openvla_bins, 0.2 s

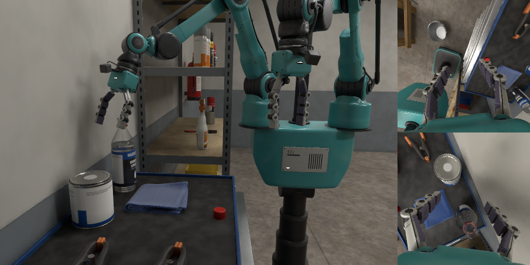R -266 -25 852, -27 96 -11, -76 -14 64, 105. L 216 -29 692, 0 98 21, -90 9 -43, 73. Camera 390, 1 -98 -21

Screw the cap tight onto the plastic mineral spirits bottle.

137 137 163 110 106 137 255 106 153 139 128 98 122 138
